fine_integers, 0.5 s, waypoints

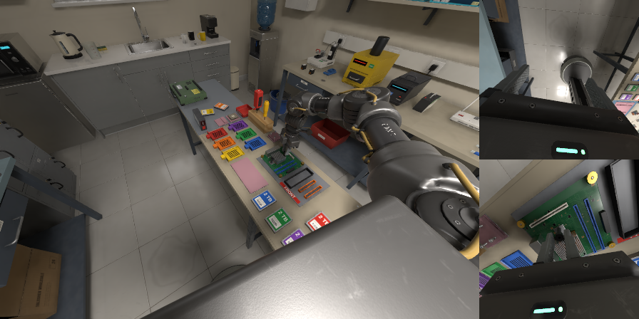R 568 -486 68, 0 0 -100, -99 15 0, 20. L 478 416 438, 0 0 -100, 0 -100 0, 110. Base. Camera 121 -30 700, 59 -25 -77, -39 -92 0
56757,-48625,6796,20483,-23789,-21,2007,47767,41572,43770,31412,0,-9,11000,0,0,0

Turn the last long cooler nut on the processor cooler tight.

56770,-48667,6759,29946,-9362,-6,2007,47751,41584,43755,31409,0,-8,11000,2,0,0
